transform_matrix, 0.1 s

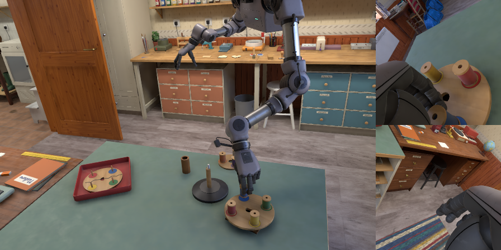R 350 -360 276, 0 0 -100, 100 0 0, 96, tips 15 -12 123, 26 105 124, 5 106 125, -16 106 122, -40 102 103. L 371 595 72, -1 2 -100, -7 -100 -2, 22, tips 16 -28 124, 22 -66 125, 5 -65 125, -12 -43 56, -28 -40 51. Base. Camera 692 1377 763, -16 -88 -45, -97 22 -9
right matrix: 0.000 1.000 0.000 0.350 1.000 0.000 0.000 -0.360 0.000 0.000 -1.000 0.276; gripper: 0.096; thumb: 0.015 -0.012 0.123; index: 0.026 0.105 0.124; middle: 0.005 0.106 0.125; ring: -0.016 0.106 0.122; little: -0.040 0.102 0.103
left matrix: 0.997 -0.072 -0.014 0.371 -0.072 -0.997 0.025 0.595 -0.016 -0.024 -1.000 0.072; gripper: 0.022; thumb: 0.016 -0.028 0.124; index: 0.022 -0.066 0.125; middle: 0.005 -0.065 0.125; ring: -0.012 -0.043 0.056; little: -0.028 -0.040 0.051
base: 0.000 0.000 0.000

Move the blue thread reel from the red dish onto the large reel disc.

left matrix: 0.997 -0.072 -0.013 0.370 -0.072 -0.997 0.025 0.594 -0.015 -0.024 -1.000 0.061; gripper: 0.007; thumb: 0.018 -0.047 0.119; index: 0.021 -0.055 0.122; middle: 0.005 -0.056 0.121; ring: -0.012 -0.042 0.056; little: -0.027 -0.039 0.051
